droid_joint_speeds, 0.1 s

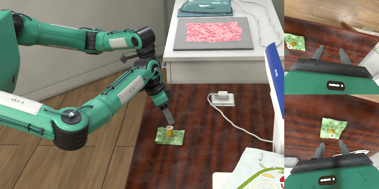R joints 73 9 -76 76 57 -81 44, 702 56 93, 32 12 -94, -34 94 0, 50. L joints 57 41 -51 100 61 -103 46, 629 258 110, 14 0 -99, -2 100 0, 55. Torso joints 555. Camera 848 -1394 949, -14 88 -46, 99 13 -7

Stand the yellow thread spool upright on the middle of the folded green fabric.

[0.06, 0.43, 0.10, 0.55, 0.14, -0.19, 0.05, 0.54, 0.01, 0.00, 0.00, 0.00, 0.01, -0.01, 0.00, 0.50, -0.008]
